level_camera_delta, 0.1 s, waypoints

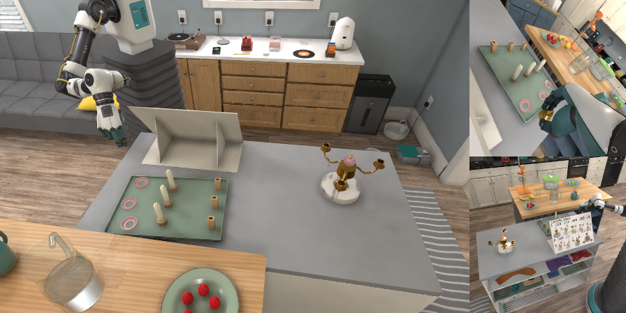R -430 612 765, 1 100 0, 35 -1 -94, 19, tips 14 29 124, 23 62 125, 6 63 125, -11 43 56, -22 42 51. Base. Camera 798, -2 68 74, 100 3 0

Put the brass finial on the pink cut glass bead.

R499500499500500500486t501520494i499492497m500489495r500500500l501499500 B562541496
